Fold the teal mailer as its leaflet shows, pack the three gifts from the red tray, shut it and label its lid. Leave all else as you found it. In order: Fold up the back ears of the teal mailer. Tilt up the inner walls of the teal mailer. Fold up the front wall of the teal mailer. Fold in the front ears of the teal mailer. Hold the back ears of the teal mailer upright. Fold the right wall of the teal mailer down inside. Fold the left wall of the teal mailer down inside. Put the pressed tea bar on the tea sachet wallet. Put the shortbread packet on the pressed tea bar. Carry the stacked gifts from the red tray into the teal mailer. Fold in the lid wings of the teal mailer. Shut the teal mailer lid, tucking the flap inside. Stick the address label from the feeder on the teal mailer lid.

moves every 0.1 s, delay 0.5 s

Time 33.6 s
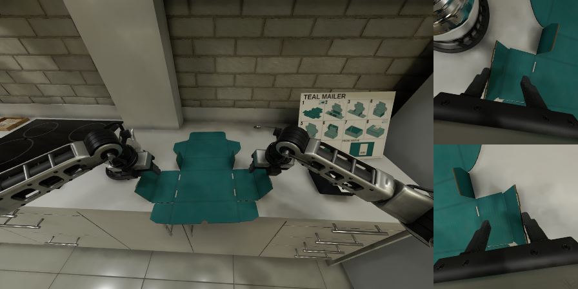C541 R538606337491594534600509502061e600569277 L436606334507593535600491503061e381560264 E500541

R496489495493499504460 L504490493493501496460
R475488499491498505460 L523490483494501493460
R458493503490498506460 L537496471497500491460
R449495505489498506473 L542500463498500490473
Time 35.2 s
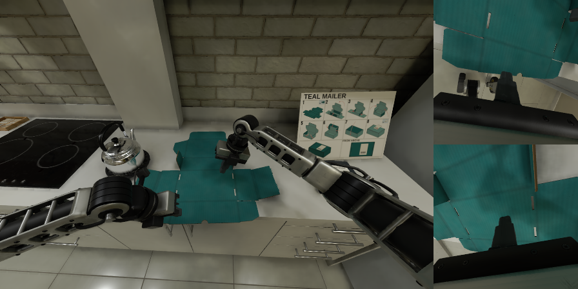C541 R502615341469595498595531502000e572571293 L472611298536590525592462503000e384569258 E500541

hold
L499501501
hold
hold
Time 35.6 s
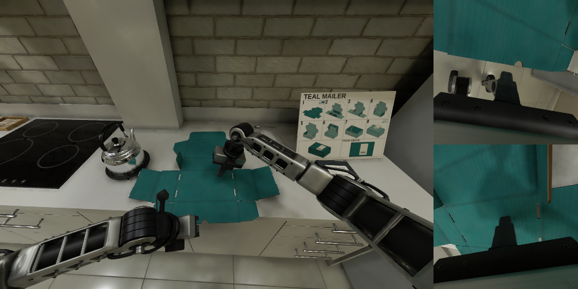C541 R500620342469595499595531502000e568573292 L482626292538589525592460502000e393582256 E500541

hold
R500505501 L500501504
R501509501 L500502509
R500512500 L500503511
R500511500 L500501510
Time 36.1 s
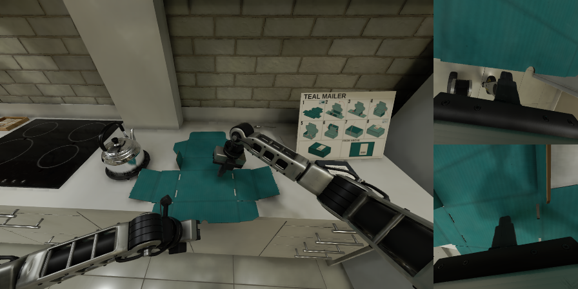C541 R501620342469595499595531502000e569573292 L482632293539589525591460502000e393583253 E500541

R500507500 L500491506e499495509
L500480504
L500475506
L500474508
L501474511
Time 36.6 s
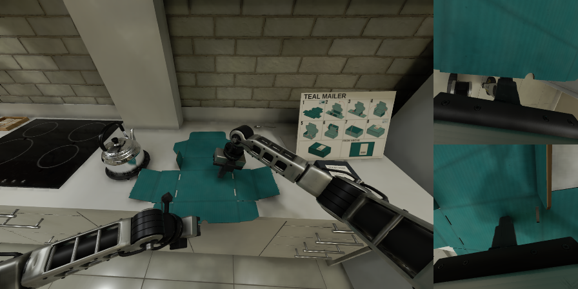C541 R501623343469595499595531502000e568574292 L482633296539589525591460502000e394583254 E500541

L501475514
L501477518
L501479522
L501483524
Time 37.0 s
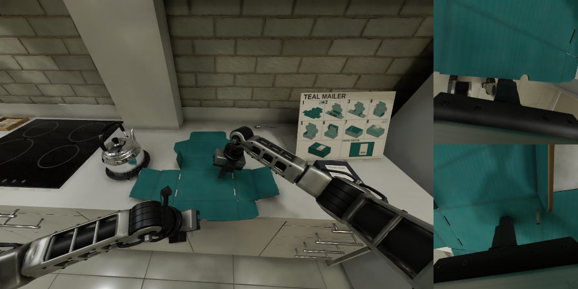C541 R501623343469595500595531502000e568574292 L482627298538589525592460502000e394581258 E500541

L500486525
L500490528
L500495532
L500500533
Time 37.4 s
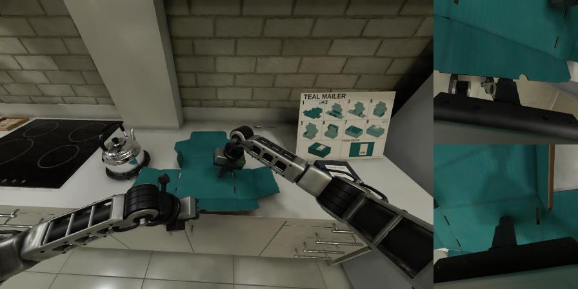C541 R501623344469595501595531502000e568574292 L482617302538589525592460502000e394579263 E500541

L499505532
L499512529
L499517526
L499518518
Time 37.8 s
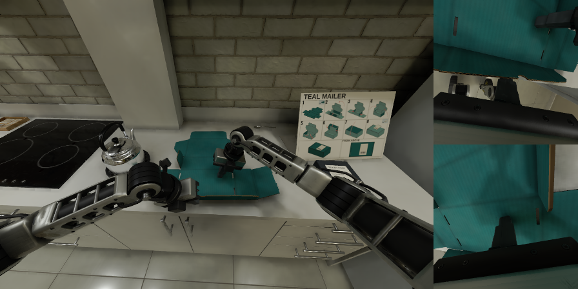C541 R501623344469595500595531502000e568574292 L482611312539589525591460502000e396577269 E500541

L498515510
R499500503500500500510 L500500497499500500500
R498500503501500501505
hold
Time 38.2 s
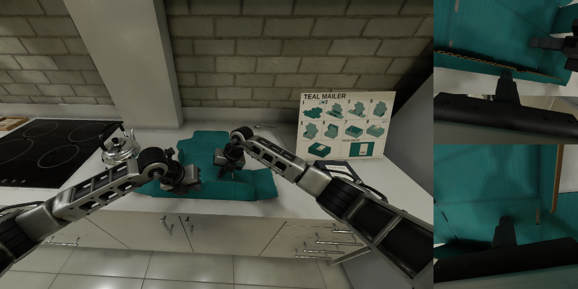C541 R501623344469595501595531502000e568574292 L482613324539589525591459502000e400577273 E500541

R500501500500500500500
hold
R500502500500500500540 L500502499499500501540
R500504500
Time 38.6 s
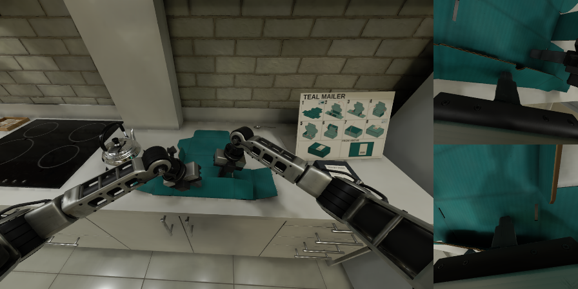C541 R501623343469595500595531502000e568574292 L482615328540588525591459502000e401577274 E500541

R503508500 L498504501500501500500
L495508505500504500500
L494511506499506501500
L494515507499504502500
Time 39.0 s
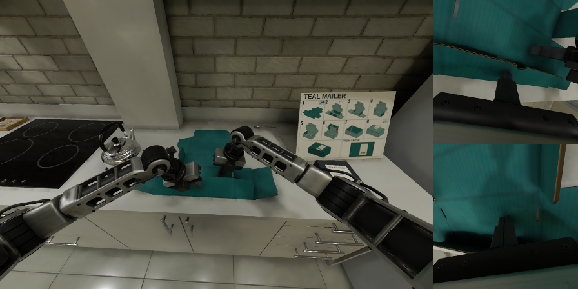C541 R501623344469595501595531502000e568574292 L482615327540588525591459502000e401577274 E500541

L494518507499502502500
L494520507
L495522507
hold
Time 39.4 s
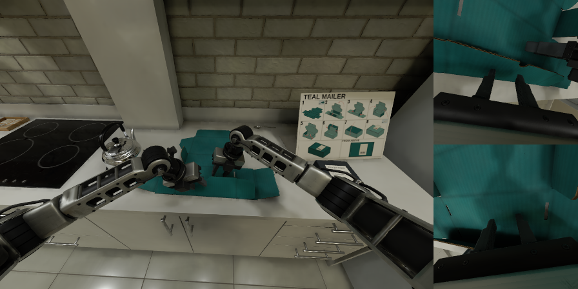C541 R500622344467595502594533503039e568574292 L482615327541588524591458499039e400577275 E500541

hold
hold
hold
hold
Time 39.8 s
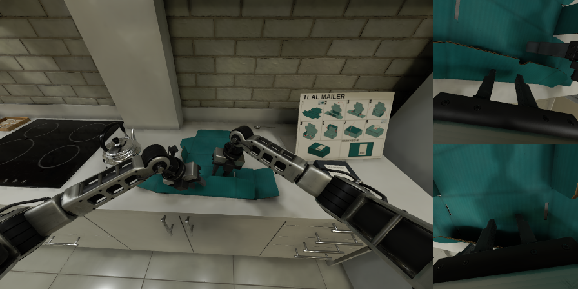C541 R500622345467594502594533503039e568574293 L482616329542588522591458494038e400577275 E500541

hold
hold
hold
hold
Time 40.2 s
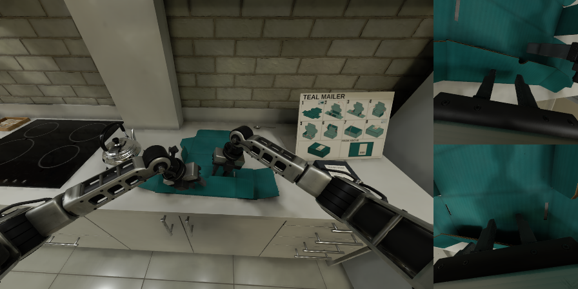C541 R500622345467595502595533503039e568574293 L482617329542588523591459494038e401577275 E500541

hold
hold
hold
hold
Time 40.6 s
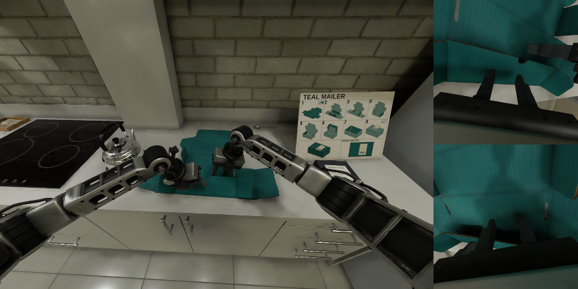C541 R500622345467595502595532503039e568574293 L482617330542588523591459494038e401577275 E500541

hold
hold
L494506498
L494491488
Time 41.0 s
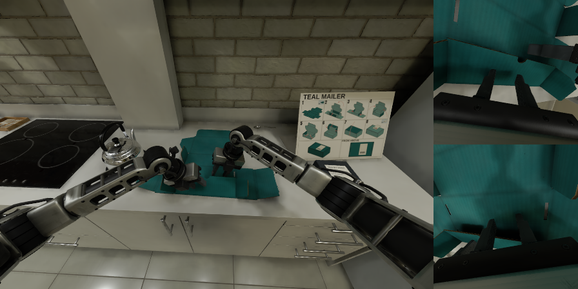C541 R500622344467595502595532503039e568574293 L482618330542588523591458494038e401577275 E500541

L493480477
R504510500 L497477467
R505502499500498498500 L493478467502505503500
R508483496504490495500 L482478476506518511500
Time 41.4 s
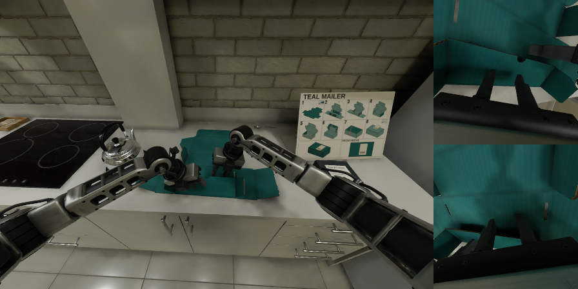C541 R500622344467595502595532503039e568574293 L482619330542588523591458494038e401577275 E500541

R510462494509483493500 L472477487509529518500
R509449492511480492500 L468480493509534521500
R512455486509476490500 L468487497506535521500
R519471474506468486500 L469496501501536521500
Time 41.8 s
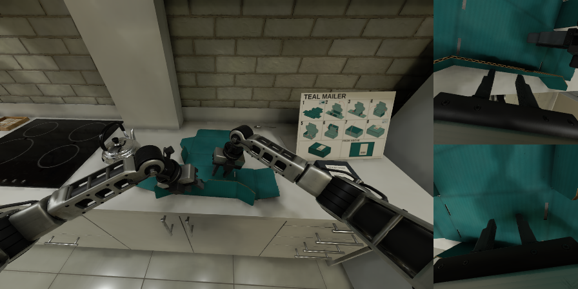C541 R500622344468595501595532503039e568574292 L480611321540589522591460495040e397575272 E500541

R527487464503462482500 L470502504498535522500
R530498458501460480500e519483501 L471503506497535522500
R532503457500460480500e521473503 L471503507497535522500
R532504457499459480500e520465505 L470503507497535522500
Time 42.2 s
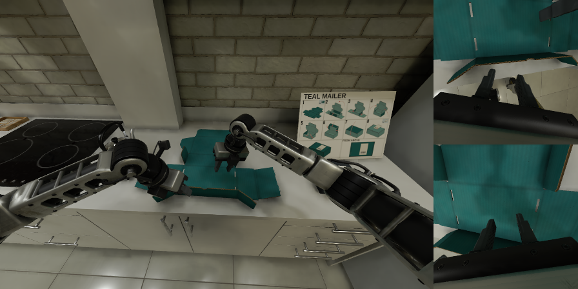C541 R503608341476597506594521525040e573568295 L470602313528594520590483459040e390566273 E500541

R528504463499465483500e514466505 L475503506497529519500
R516502479499481490500e506480503 L486502503499516511500
L496501501
hold
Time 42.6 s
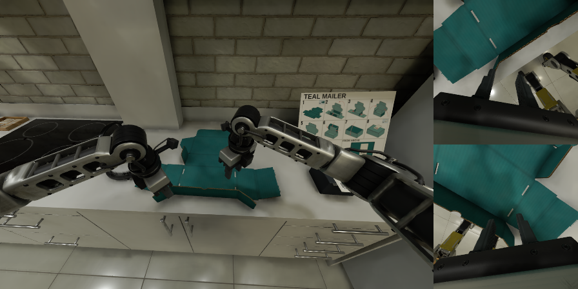C541 R513601327497600506571498570040e580560296 L457601315505599511558506419040e390559278 E500541

R500501500
hold
R500501500499501500500
R500503496500511501500 L503504498499491498500
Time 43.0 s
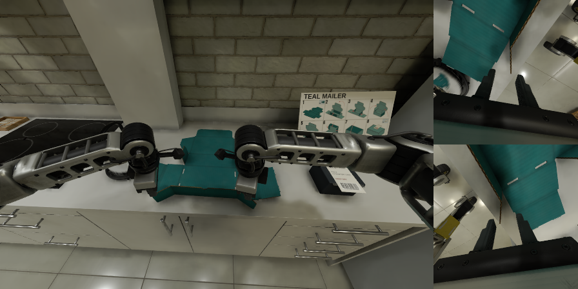C541 R524602313517598509530486594040e586548298 L447602317483598510519513403040e391555281 E500541

R501507492500524503500 L507509496499480497500
R502513491500526503500 L506516496500480497500
R503520494500521503500 L502522498500487498500
R503527497500512502500 L497526500500494499500
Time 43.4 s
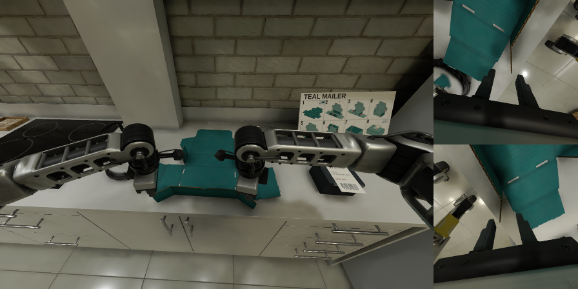C541 R524602313517598508530487595040e586548298 L447603317483598510519514403040e391555281 E500541

R504531499500504501460 L496527501500498500460
R504522500 L497519501
hold
R500501500 L500501500
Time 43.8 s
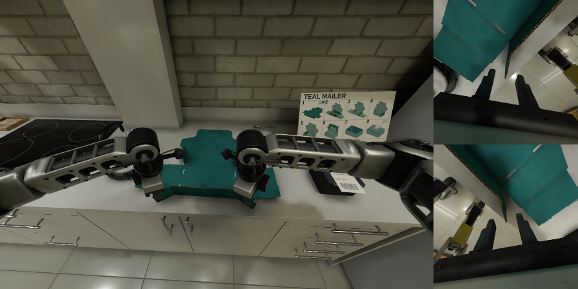C541 R525606310516599503557488582040e587551296 L449607316485599506541512410040e392558281 E500541

R500501500500499500500 L500500500500501500500
R502500505497488499500 L499499504497512501500
R505499511493474498500 L497497509493526503500
R506499515494466498500 L497497512494535503500
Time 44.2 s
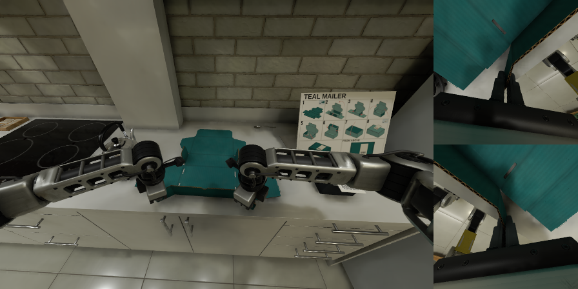C541 R527616310515599502563489577003e589557293 L447617316485599505544512411003e392562279 E500541

R504500515497463498500 L499498512497538503500
R502500515499462498500 L501499511499538502500
R499500515500462498500 L503499510500538502500
R496500514500461498500 L505499509500538502500
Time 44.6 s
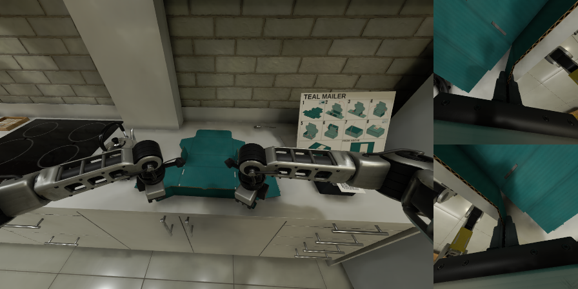C541 R527616311516599501553491584002e589556294 L447616317484599505533510406002e392561280 E500541

R494500514500461498500 L507499509500538502500
R492500513499462498500 L510499509499537502500
R491500513499462498500 L512499507499537502500
R488500512500462498500 L513499507500538502500
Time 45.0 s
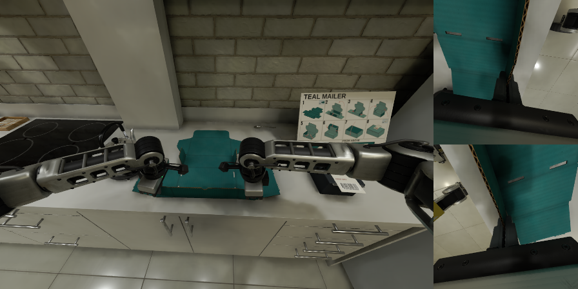C541 R529615318518598506503494600002e588552296 L446616322482598510479506402002e393558282 E500541

R487500510500462498500 L515499507500538502500
R485501508500462498500 L516499507500537502500
R485501508500462498500 L517500505500537502500
R484501505500463498500 L517500502500537502500
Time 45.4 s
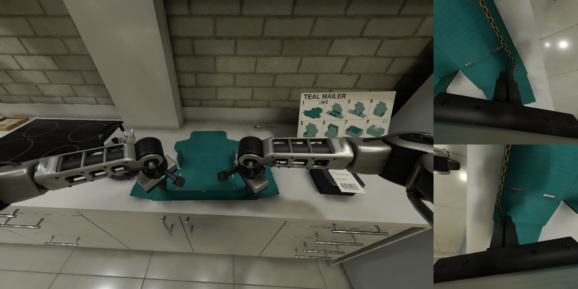C541 R527615324516598515450495586002e587548297 L449615326487597518430504429002e392555283 E500541

R483501503500463497500 L517500500500537502500
R483501501499463497500 L516500498500537502500
R483501499499463497500 L516500496500537503500
R484501497500463497500 L515500494500538503500
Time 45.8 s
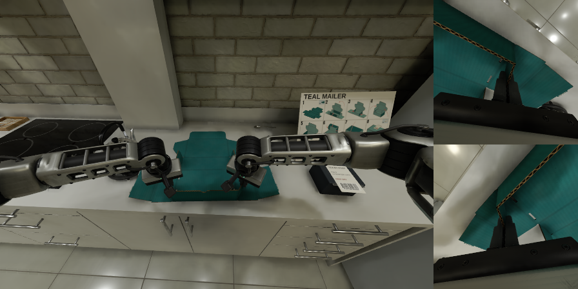C541 R522614328508597522411497546002e586545299 L455615329495597523403501477002e393553285 E500541

R484501495500463497500 L514500491500538503500
R485502492499463497500 L512500489500537503500
R486502491499463497500 L511501488500536503500
R488502489500463497500 L507500492500525502500
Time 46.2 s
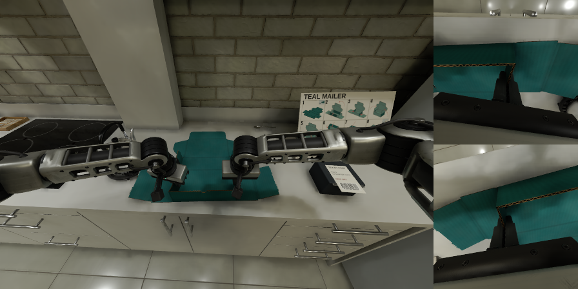C541 R515614330499597524400501493002e584543300 L463615328505597522405498532002e394551287 E500541

R490502488500465497500
R498502496500489498500 L496499504500489500500
R507501506499520500500 L491499511500470499500
R513501511499538501500 L487499513500460498500
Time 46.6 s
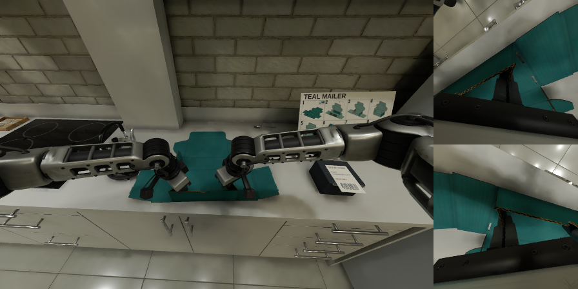C541 R508614327489597520419503442002e582541301 L468615324513598517436495577002e395549288 E500541

R516501511500542501500e502502499 L485499511501459498500
R517501509500542501500 L484499508501459498500
R518501507500542502500 L483499506501459498500
R519501504500542502500 L482499504501459498500
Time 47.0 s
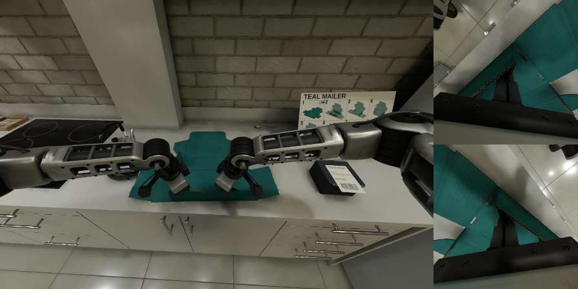C541 R505614325485597517439504421002e581539302 L469615324514598516438495579002e395548288 E500541

R519501502500541502520 L483500502501460498520
R513501501500529501500 L488500500500473498500
R506501500500513500500 L495500500500489499500
hold
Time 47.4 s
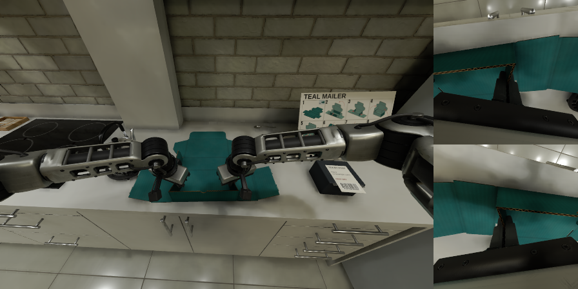C541 R512614329494597523405502469002e582540301 L462615328505597522404498529002e395550287 E500541

R500498500500501500500 L500499499
R501484496499506501500 L499485495500495500500
R504467491499513502534 L496467491499487499534
R509466489497524503500 L492465489497475497500
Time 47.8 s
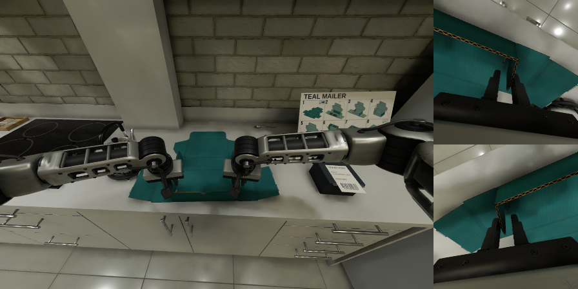C541 R518614330503597523401499516022e584543300 L456615329497597523402501482022e394552285 E500541

R512476490495536505500 L488476490495464495500e493490497
R513488491493541509500 L487489491494459491500
R512495491493541513500 L488495491493460487500
R510501490493538518500 L490501489493462481500
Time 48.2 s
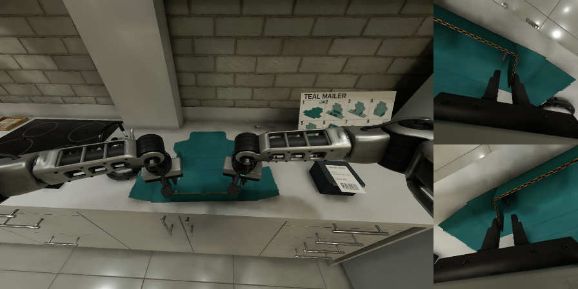C541 R518610328504597522403498523022e585542300 L456610327495597522403501476022e393552285 E500541

R508504490493536523500 L492504491494463477500
R507506491493536525500 L493506491494464475500
R507508493494535525500e535511463 L493508492494466475500
R506521496496526519500e523511471 L494521496496474481500
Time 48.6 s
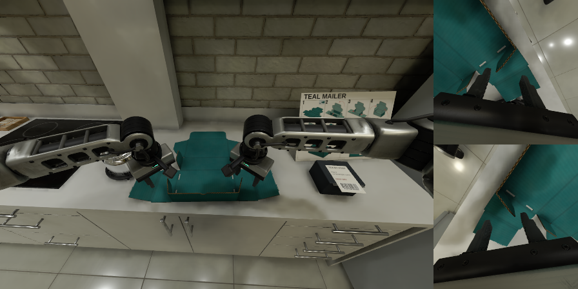C541 R523601324503599513427493568056e590539298 L451601323497599513428507431056e390548283 E500541

R504535501498515511500 L497535501498485489500
R501530503499506505500 L499530503499494495500
R501513502 L499513502
R500502500
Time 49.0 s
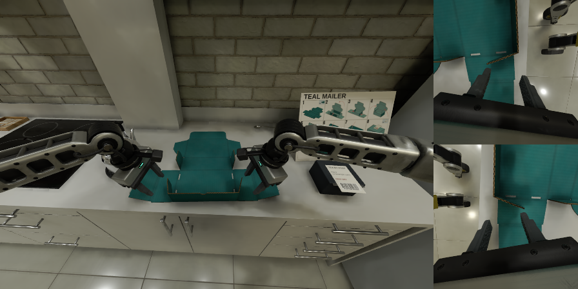C541 R527603320475596508478486596056e604545286 L447603319525596509479514403056e380549270 E500541

hold
R499500500 L501501500
R492503501 L508504500500499500500
R482507502500499500500 L517508500
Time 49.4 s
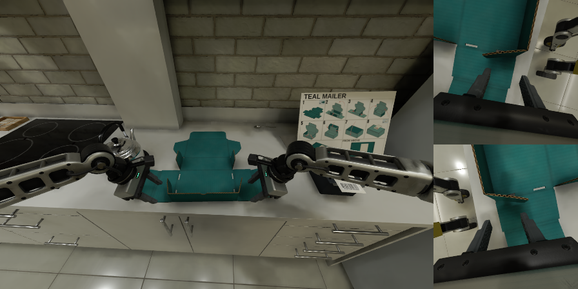C541 R528614320462592512500487599056e610550277 L446614319537592512501513401056e376551261 E500541

R476507501 L523507500
R475504500 L525503500
R475501497 L526500497
R475501495499500500460 L525501496499500500460
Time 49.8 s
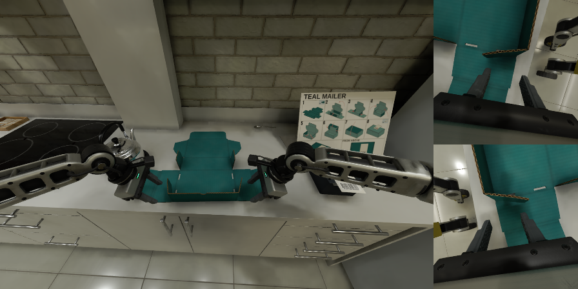C541 R528614320463592512500487599056e610550278 L446614319537592512501513401056e376551262 E500541

R477501496496500500460 L522501497496500500460
R481501498493500500460 L518501498493500500460
R485500497493500500479 L515500496492500500477
R488500493494500500500 L513500493494500500500
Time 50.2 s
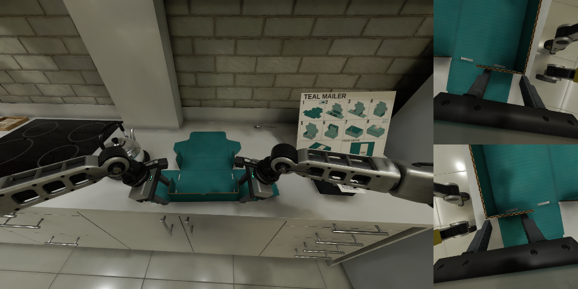C541 R518616320462592512499487599056e604553283 L456616319537592513501513401056e380555266 E500541

R488500492496499501500 L513500492496501499500
L513500494498502498500
hold
R488500497500498502540 L513500497500503497540
